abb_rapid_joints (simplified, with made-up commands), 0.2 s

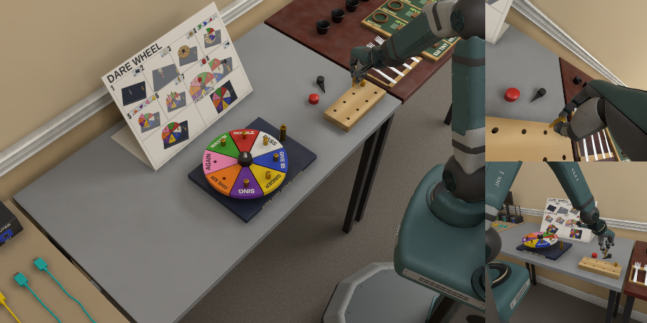R joints 45 21 125 -8 0, 432 -357 102, 6 -6 -100, 70 -71 9, 2, tips 15 33 124, 17 57 125, 7 44 67. Torso joints 566. Base. Camera 158 861 1224, 29 -55 -78, -88 -47 -1
MoveAbsJ [45.5,20.9,125.5,-8.5,0.0], v10, fine, tool0;
g_MoveTo 1.7;
Set_thumb [15.3,33.4,124.2];
Set_index [17.2,56.6,125.4];
Set_middle [6.5,43.6,67.2];
Set_torso [566.3];
Set_base [0.0,0.0,0.0];

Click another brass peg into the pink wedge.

MoveAbsJ [41.4,15.2,126.5,-3.9,0.0], v300, fine, tool0;
g_MoveTo 0.0;
Set_thumb [17.1,48.0,119.5];
Set_index [18.1,42.4,119.9];
Set_middle [6.5,43.5,65.0];
